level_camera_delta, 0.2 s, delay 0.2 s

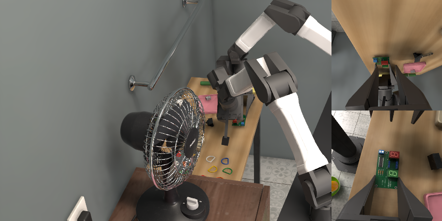R 152 1153 1576, -11 83 -55, -98 0 20, 44. L 114 1109 1475, 13 74 66, -99 3 17, 34. Camera 1906, -6 57 82, 99 10 0

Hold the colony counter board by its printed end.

R500500501496500501490
